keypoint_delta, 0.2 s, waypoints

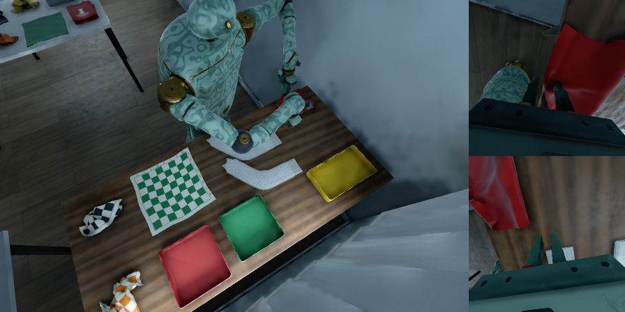R 276 919 614, 13 97 18, 49 9 -87, 16. L 300 970 873, 9 98 -15, 50 -18 -85, 30. Base. Camera 1005, 0 91 42, 100 0 0

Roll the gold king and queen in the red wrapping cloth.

R499502506485496535524502466 L499485503520492465480506533 B500500500
